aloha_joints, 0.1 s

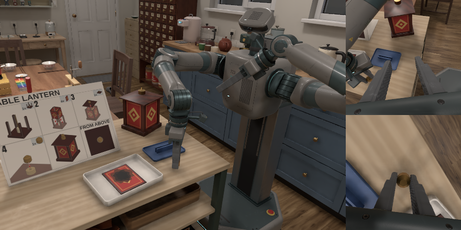R joints 102 -9 -105 66 -72 79 -64, 623 163 31, 0 0 -100, 70 72 0, 27. L joints 115 68 -74 135 -58 64 6, 418 164 305, 26 -67 -69, -93 -36 1, 50. Torso joints 571. Base. Camera 1144 849 626, -53 -74 -42, -82 57 4
[2.007, 1.192, -1.284, 2.351, -1.018, 1.116, 0.106, 0.39, 1.777, -0.149, -1.837, 1.153, -1.264, 1.387, -1.124, 0.21, 0.571, 0.000, 0.000, 0.000]

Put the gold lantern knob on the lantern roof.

[2.008, 1.190, -1.284, 2.351, -1.019, 1.116, 0.108, 0.39, 1.848, -0.051, -1.802, 1.272, -1.235, 1.427, -1.266, 0.15, 0.572, 0.000, 0.000, 0.000]
